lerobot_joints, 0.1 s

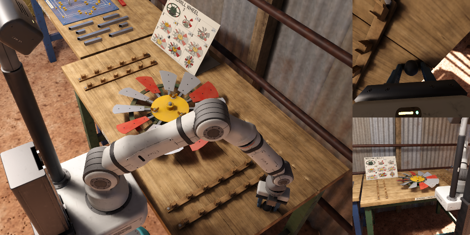R joints 29 50 91 0 38 108, 578 -289 14, 0 0 -100, 68 -73 1, 51. Torso joints 564. Base. Camera -79 -660 1202, 36 58 -73, 86 -51 2
{"j1.pos": 29.1, "j2.pos": 50.1, "j3.pos": 91.2, "j4.pos": 0.0, "j5.pos": 38.4, "j6.pos": 108.1, "grip.pos": 46, "t1.pos": 564.0, "forward.pos": 0.0, "left.pos": 0.0, "turn_left.pos": 0.0}

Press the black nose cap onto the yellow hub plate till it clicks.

{"j1.pos": 29.1, "j2.pos": 50.1, "j3.pos": 91.2, "j4.pos": 0.0, "j5.pos": 38.4, "j6.pos": 108.2, "grip.pos": 10, "t1.pos": 564.0, "forward.pos": 0.1, "left.pos": 0.0, "turn_left.pos": 0.0}
